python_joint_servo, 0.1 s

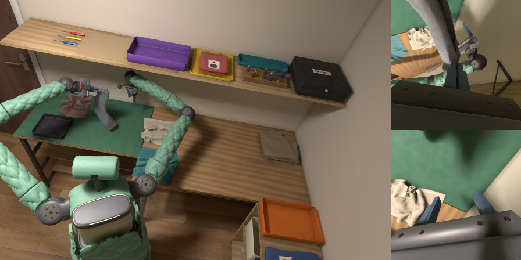R joints 118 49 -106 89 108 -95 -65, 832 -348 191, 0 0 -100, 97 24 0, 69. L joints 127 33 -102 100 141 -36 108, 738 -111 390, 16 -84 -51, 73 -25 64, 4. Torso joints 407. Base. Camera -683 -39 1547, 58 -36 -73, -38 -91 15
right.servo_j([2.059, 0.856, -1.849, 1.558, 1.880, -1.666, -1.137])
right.gripper.move(0.069)
left.servo_j([2.214, 0.572, -1.778, 1.752, 2.463, -0.635, 1.894])
left.gripper.move(0.004)
torso.move(0.407)
base.move(0.000, 0.000, 0.000)

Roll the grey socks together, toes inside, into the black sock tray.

left.servo_j([2.206, 0.578, -1.763, 1.753, 2.463, -0.631, 2.054])
left.gripper.move(0.002)
